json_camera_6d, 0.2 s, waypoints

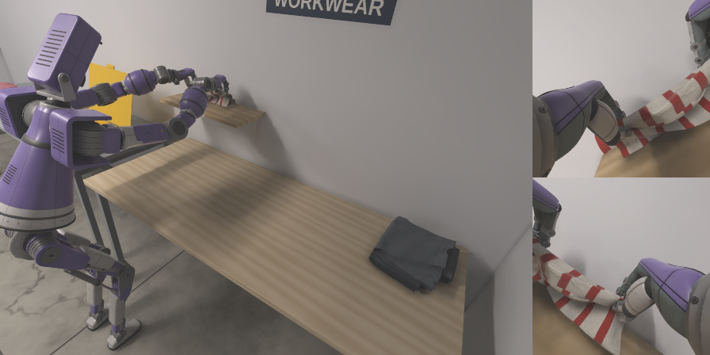R -237 -470 1514, 20 31 93, 34 -91 23, 1, tips 16 32 125, 22 48 125, 3 48 126, -12 47 122. L -395 -532 1597, 36 37 86, -50 85 -15, 1, tips 16 -26 123, 20 -43 123, 4 -42 123, -13 -46 121. Base. Camera 1639, 7 -84 -53
{"right": {"position": [-0.237, -0.470, 1.514], "rotation": [-0.920, -0.265, 0.287, 0.336, -0.912, 0.234], "gripper": 0.001, "thumb": [0.016, 0.032, 0.125], "index": [0.022, 0.048, 0.125], "middle": [0.003, 0.048, 0.126], "ring": [-0.012, 0.047, 0.122]}, "left": {"position": [-0.395, -0.532, 1.597], "rotation": [0.789, 0.375, -0.487, -0.500, 0.852, -0.154], "gripper": 0.001, "thumb": [0.016, -0.026, 0.123], "index": [0.020, -0.043, 0.123], "middle": [0.004, -0.042, 0.123], "ring": [-0.013, -0.046, 0.121]}, "base": [0.000, 0.000, 0.000]}

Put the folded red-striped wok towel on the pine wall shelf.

{"right": {"position": [-0.247, -0.461, 1.502], "rotation": [-0.920, -0.266, 0.287, 0.345, -0.897, 0.275], "gripper": 0.000, "thumb": [0.019, 0.065, 0.110], "index": [0.018, 0.030, 0.116], "middle": [0.005, 0.038, 0.120], "ring": [-0.012, 0.047, 0.121]}, "left": {"position": [-0.404, -0.522, 1.586], "rotation": [0.789, 0.372, -0.489, -0.516, 0.833, -0.201], "gripper": 0.000, "thumb": [0.017, -0.050, 0.115], "index": [0.019, -0.030, 0.116], "middle": [0.005, -0.038, 0.120], "ring": [-0.013, -0.046, 0.121]}, "base": [0.000, 0.000, 0.000]}
